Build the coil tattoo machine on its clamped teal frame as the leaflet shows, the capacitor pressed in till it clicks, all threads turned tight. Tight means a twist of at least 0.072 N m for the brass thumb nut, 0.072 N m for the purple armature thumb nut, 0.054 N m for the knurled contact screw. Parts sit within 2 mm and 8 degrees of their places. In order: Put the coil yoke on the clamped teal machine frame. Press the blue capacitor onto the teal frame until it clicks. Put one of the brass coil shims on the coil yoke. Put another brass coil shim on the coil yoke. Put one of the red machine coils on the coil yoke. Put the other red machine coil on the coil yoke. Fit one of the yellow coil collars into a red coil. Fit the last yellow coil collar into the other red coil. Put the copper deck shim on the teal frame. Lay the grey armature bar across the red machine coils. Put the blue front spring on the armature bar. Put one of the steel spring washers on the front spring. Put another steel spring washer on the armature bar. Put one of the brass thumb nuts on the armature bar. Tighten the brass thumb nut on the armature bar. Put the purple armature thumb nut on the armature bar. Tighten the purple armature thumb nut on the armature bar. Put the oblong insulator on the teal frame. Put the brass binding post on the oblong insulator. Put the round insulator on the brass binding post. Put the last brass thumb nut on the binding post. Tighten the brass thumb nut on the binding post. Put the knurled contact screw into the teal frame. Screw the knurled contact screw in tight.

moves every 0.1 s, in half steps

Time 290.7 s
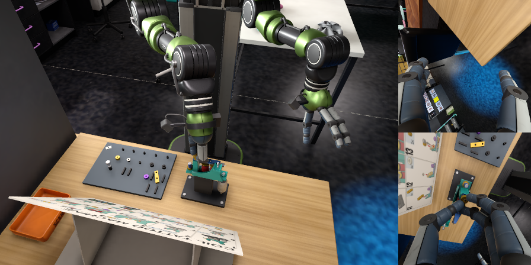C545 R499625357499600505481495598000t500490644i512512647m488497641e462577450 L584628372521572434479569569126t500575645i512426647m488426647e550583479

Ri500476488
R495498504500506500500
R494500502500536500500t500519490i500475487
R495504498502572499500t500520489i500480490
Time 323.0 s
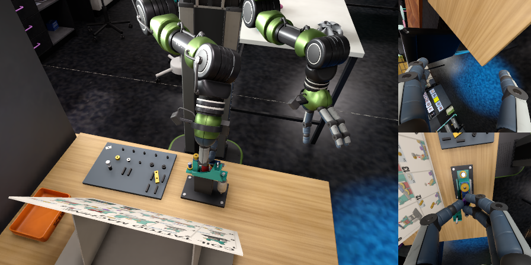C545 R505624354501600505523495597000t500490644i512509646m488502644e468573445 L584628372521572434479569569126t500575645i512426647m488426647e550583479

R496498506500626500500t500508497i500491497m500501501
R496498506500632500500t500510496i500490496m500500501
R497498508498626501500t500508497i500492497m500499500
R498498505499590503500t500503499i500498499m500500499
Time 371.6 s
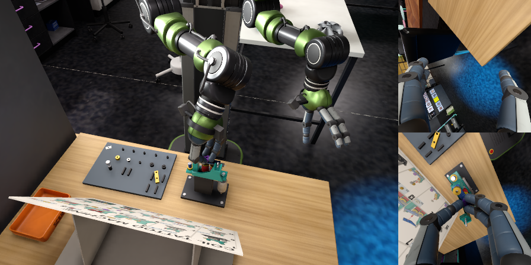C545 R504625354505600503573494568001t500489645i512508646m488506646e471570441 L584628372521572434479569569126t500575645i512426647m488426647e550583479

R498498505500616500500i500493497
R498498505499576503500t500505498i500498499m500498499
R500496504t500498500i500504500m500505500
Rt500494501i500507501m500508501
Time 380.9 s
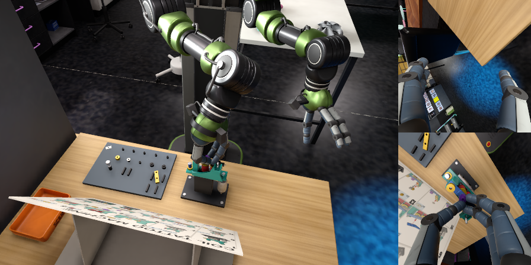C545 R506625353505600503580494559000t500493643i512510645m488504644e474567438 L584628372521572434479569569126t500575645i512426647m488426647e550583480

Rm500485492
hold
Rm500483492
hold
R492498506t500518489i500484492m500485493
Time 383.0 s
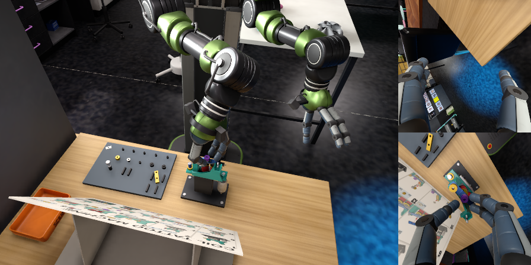C545 R506624354504600504571495570018t500482646i512517647m488517647e474568438 L584628372521572434479569569126t500575645i512426647m488426647e550583479

R501498508500396500500
R500498506500396500500
R500498506497400499500t500502500m500499500
R499502503497430499500i500498500
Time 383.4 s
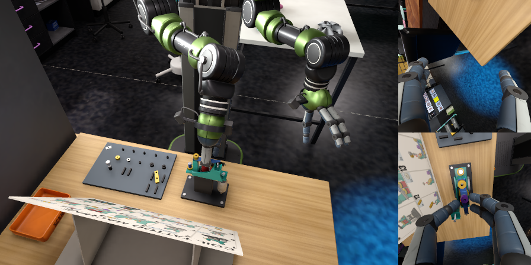C545 R506624354501600505519495598017t500483646i512517647m488516647e469573444 L584628372521572434479569569126t500575645i512426647m488426647e550583479

R497506503497462499500t500505500i500496500m500496500
Rt500506500i500495500m500495500
Rt500506500i500495500m500495500
R499500503t500506500i500499500m500495500
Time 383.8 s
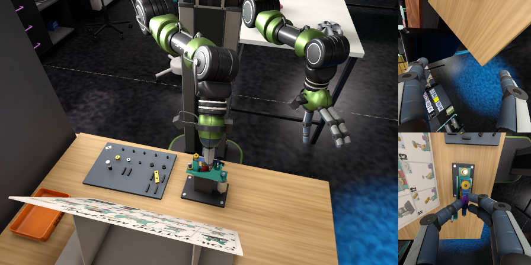C545 R506625355501600505509495599007t500488646i512514647m488512647e467574446 L584628372521572434479569569126t500575645i512426647m488426647e550583479

Rm500495500
Rt500501499i500500499m500495499
Rm500494500
Rt500512495i500490497m500493497
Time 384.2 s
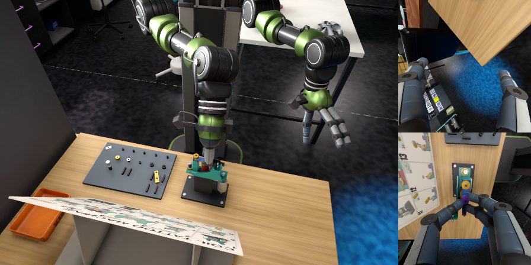C545 R506625354501600505509495599005t500489646i512515647m488507647e467574446 L584628372521572434479569569126t500575645i512426647m488426647e550583479

Rt500519491i500485494m500489494
Rt500516493i500488496m500491495
Rt500516493
Rt500516492i500487495
Rt500517492m500491496
Rt500517491i500485494
R497500503500506500500
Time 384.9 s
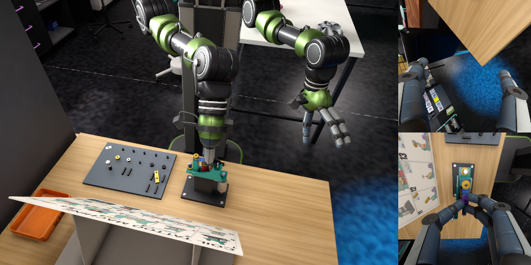C545 R506625354501600505509495599001t500491645i512513647m488506645e467574446 L584628372521572434479569569126t500575645i512426647m488426647e550583479

R496500502500534500500t500519490i500484493m500490495
R496500500500568500500
R496500500500592500500t500520489i500483493m500487494
R496500500501604502500t500521489m500484493
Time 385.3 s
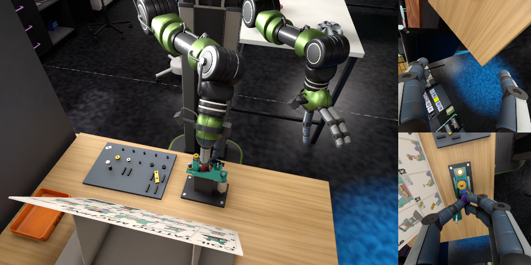C545 R506625354503600505537494593003t500491645i512512646m488510647e470572444 L584628372521572434479569569126t500575645i512426647m488426647e550583479

R493500499499608503500i500484493m500480491
R493500499499604503500t500522488m500477489
R492502501499576503500t500523487m500478490
Rt500524486m500477489
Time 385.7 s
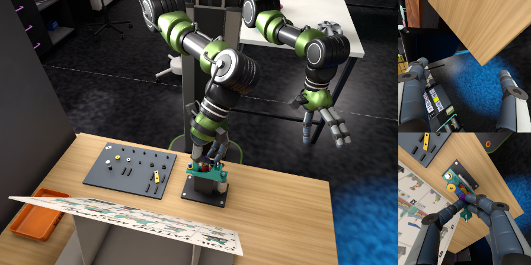C545 R506625353505600503581494559000t500493645i512511646m488507646e474567437 L584628372521572434479569569126t500575645i512426647m488426647e550583479

Rt500523486i500483492m500482491
hold
Rt500523486i500481491m500480490
hold
Rt500521488i500483492m500482492
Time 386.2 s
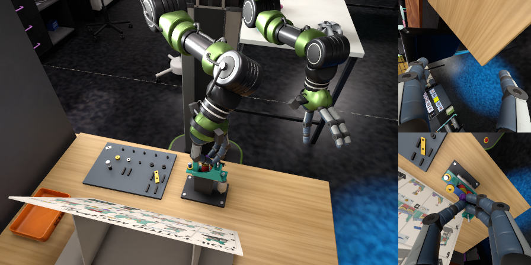C545 R506625353505600502584494554000t500494644i512511646m488508646e475567437 L584628372521572434479569569126t500575645i512426647m488426647e550583480

R492500506t500510494i500490496m500491496
R492498506t500496500i500501500m500502500
R492494506t500491502i500504501m500506501
Rt500488502i500506501m500509501
Rt500489501i500505500m500508500
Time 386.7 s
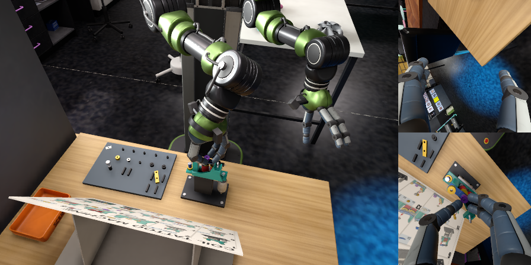C545 R505625353505600503585495553011t500486646i512515647m488513647e474567437 L584628372521572434479569569126t500575645i512426647m488426647e550583479

Rt500494500m500505500
R501496502t500499500i500501500m500501500
Rt500502500
hold
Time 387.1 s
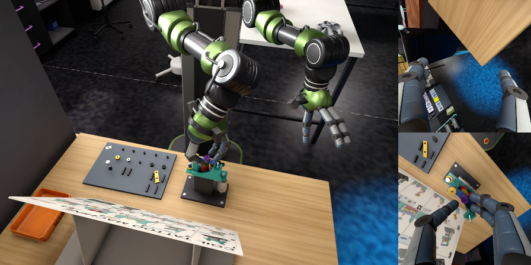C545 R505624353505600503585495553020t500481646i512518647m488518647e475566437 L584628372521572434479569569126t500575645i512426647m488426647e550583479

hold
hold
hold
R499484503
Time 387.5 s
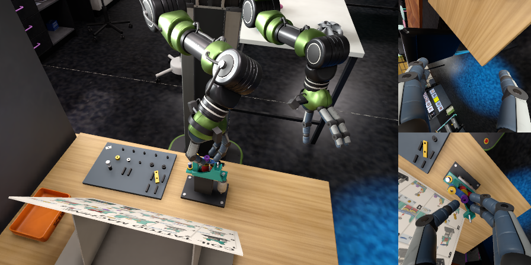C545 R505624353505600503585495553019t500482646i512517647m488517647e475566437 L584628372521572434479569569126t500575645i512426647m488426647e550583479

R499470503
R499470503
hold
hold
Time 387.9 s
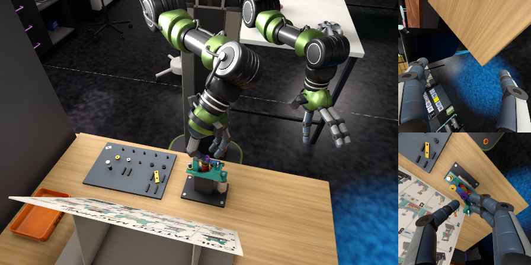C545 R505620354505600502585495553018t500482646i512517647m488517647e475567437 L584628372521572434479569569126t500575645i512426647m488426647e550583479

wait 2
Rt500497501i500502501m500503501
Rt500483504i500516504m500516504
Rt500465505i500531504m500536505
Rt500453500i500548500m500544501
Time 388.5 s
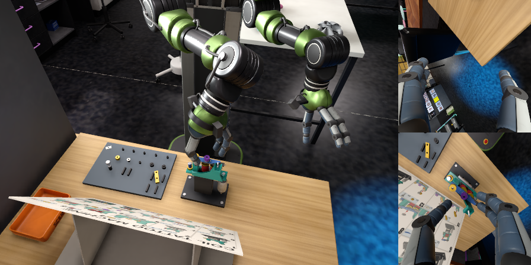C545 R505620354505600503585495553062t500459651i512537651m488540652e475566437 L584628372521572434479569569126t500575645i512426647m488426647e550583479

Rt500458496i500539497m500542496
Ri500529495
hold
hold
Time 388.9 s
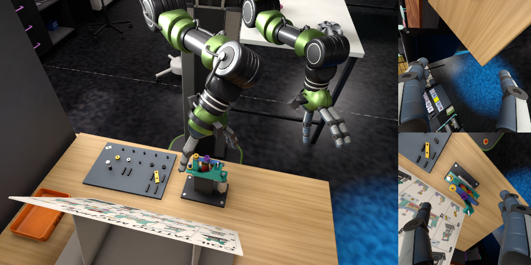C545 R505620354505600503585495553126t500425646i512573647m488573647e475566437 L584628372521572434479569569126t500575645i512426647m488426647e550583479

Rt500499499
R490502506t500508500i500492500m500493500
R476508514498502501500t500512500i500488500m500489500
R462516522m500490499
R453520528t500510499i500490499m500491499
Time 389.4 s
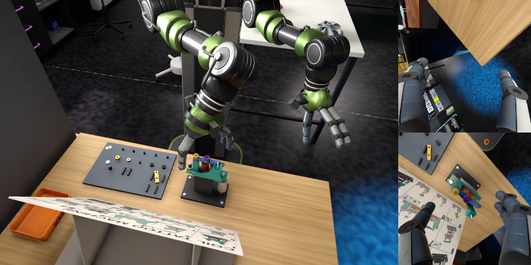C545 R503621354504600502585495552113t500434646i512564647m488565648e473568439 L584628372521572434479569569126t500575645i512426647m488426647e550583479

R450522530t500510499i500490499m500490499
R447522529499502503500t500510500i500489500m500489500
R449522528t500511500i500488500m500488500
R449522528t500512498i500488497m500488498
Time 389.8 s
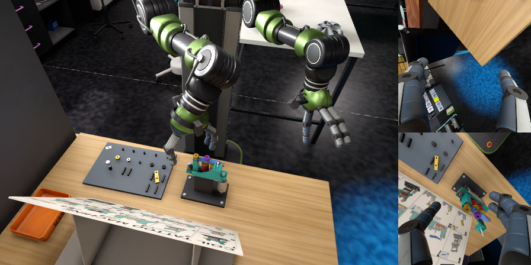C545 R494625359503600501586496552087t500447646i512551647m488551647e468573445 L584628372521572434479569569126t500575645i512426647m488426647e550583479

R450522530t500511495i500488493m500488494
R450522530t500512489i500487487m500487488
R450522530499502503500t500513486i500488487m500487486
R447522529t500512489i500489491m500489490
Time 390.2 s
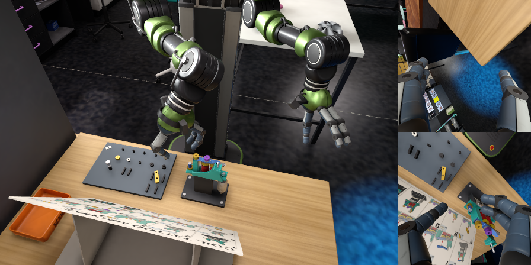C545 R487629363503600501586497551058t500461639i512535637m488536638e463577451 L584628372521572434479569569126t500575645i512426647m488426647e550583479

R447522529t500511494i500490496m500490495
R450522530t500510497i500491498m500491498
R450522530498502501500t500511499i500488499m500487499
R450524530t500503498i500498499m500498499
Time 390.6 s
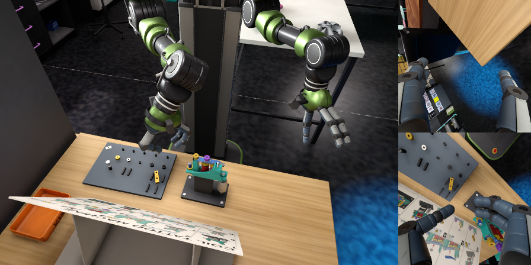C545 R478633368502600501586498551032t500475630i512524631m488524631e458579457 L584628372521572434479569569126t500575645i512426647m488426647e550583479

R449522528499502503500t500508496i500494498m500495498
R449522528t500505500i500496500m500496500
R449522528499502503500t500506498i500495499m500494499
R450522530t500500502i500499501m500499501
